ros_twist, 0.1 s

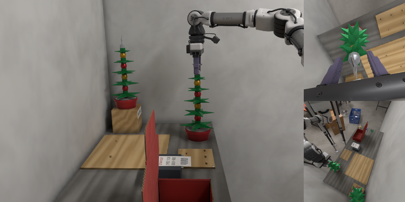R 827 -118 309, 0 0 -100, -55 84 0, 56. Base. Camera -64 919 512, 74 -63 -24, -66 -75 -4

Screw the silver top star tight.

twist: {linear: {x: 0.001, y: 0.000, z: 0.007}, angular: {x: 0.00, y: 0.00, z: 0.43}}
gripper: {position: 0.056}
cmd_vel: {linear: {x: 0.000, y: 0.000}, angular: {z: 0.00}}
